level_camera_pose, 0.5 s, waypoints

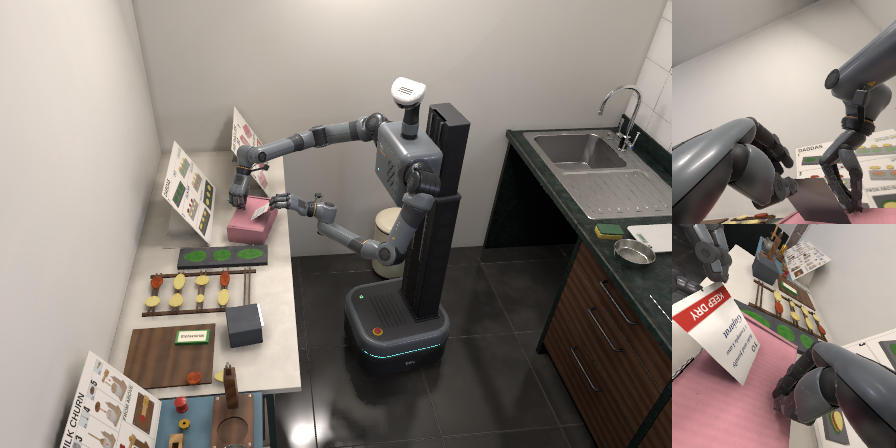R -359 1382 1897, 0 100 0, -35 0 -94, 0, tips 16 40 123, 24 50 125, 6 50 124, -13 51 121. L -218 1320 1831, -93 33 14, 36 86 36, 13, tips 17 -32 124, 25 -61 125, 6 -61 125, -14 -61 121. Base. Camera 1475, 2 61 79, 100 -3 0
R410846724500600500465500406000t500500500i500500500m500500500r500500500 L446830708407533514536586536013t500500500i500500500m500500500r500500500 B500500500

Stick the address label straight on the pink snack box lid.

R410847724500600500465500406000t502513496i499493497m500497499r500501500 L445830707407533514536586536015t500502500i500499500m500499500r500499500
